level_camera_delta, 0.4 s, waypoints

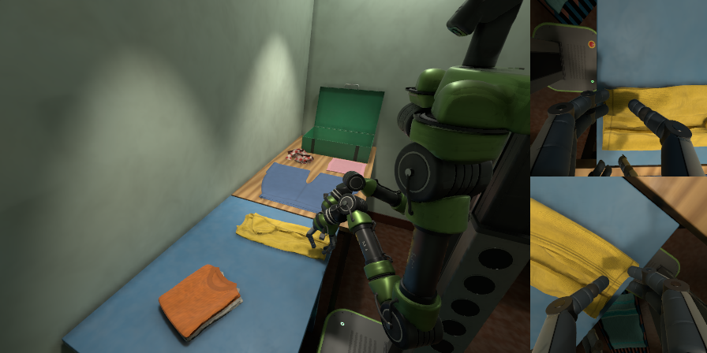R 286 674 843, -5 100 -2, 97 6 23, 26, tips 0 -22 145, 12 21 147, -12 21 147. L 228 672 717, -6 100 3, -90 -6 44, 26, tips 0 22 145, 12 -21 147, -12 -21 147. Base. Camera 742, 1 46 89, 100 -2 0

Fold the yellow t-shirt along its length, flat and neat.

R519532504500518498501t500500500i500500500m500500500 L521533509500500500501t500500500i500500500m500500500 B500500500
